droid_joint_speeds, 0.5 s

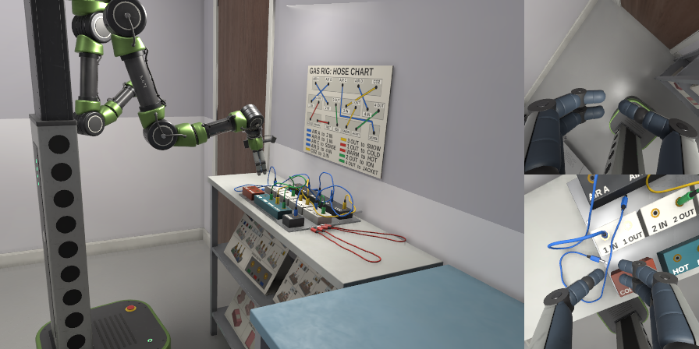R joints 8 10 95 33 -81 106, 593 -247 953, 19 -12 -97, -46 -89 2, 20, tips 0 -19 145, 12 18 146, -12 17 147. L joints 26 -14 141 27 -110 100, 359 341 1058, 11 33 -94, 48 -84 -24, 16, tips 0 17 130, 12 -16 131, -12 -16 130. Torso joints 743. Base. Camera -299 -1572 1334, 54 80 -24, 83 -55 3

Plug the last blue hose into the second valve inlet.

[0.01, 0.02, -0.08, 0.01, 0.04, 0.02, 0.84, 0.000, 0.000, 0.000, 0.000, 0.000, 0.000, 0.000, 0.000, 0.000, 0.00, 0.00, 0.00, 0.00, 0.00, 0.00, 0.87, 0.000, 0.000, 0.000, 0.000, 0.000, 0.000, 0.000, 0.000, 0.000, 0.000, 0.000, 0.000, 0.000]
